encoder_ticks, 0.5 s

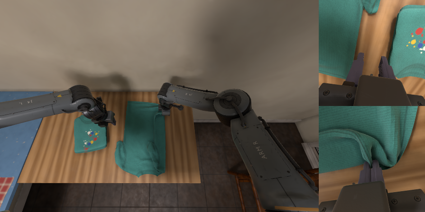R joints 79 1 -123 60 -56 6 64, 521 -41 21, 0 0 -100, 100 0 0, 5. L joints 95 49 -122 110 -63 -6 -27, 419 279 132, 0 0 -100, -9 100 0, 33. Torso joints 645. Base. Head 0 66. Camera 220 0 815, 41 0 -91, 0 -100 0
2942,2058,648,2726,1414,2114,2778,5,3130,2610,659,3302,1336,1978,1745,33,645,0,0,2048,2048,2798

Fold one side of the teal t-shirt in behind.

2957,2061,644,2740,1416,2113,2754,0,3130,2610,660,3301,1336,1978,1745,33,645,0,0,2048,2047,2798
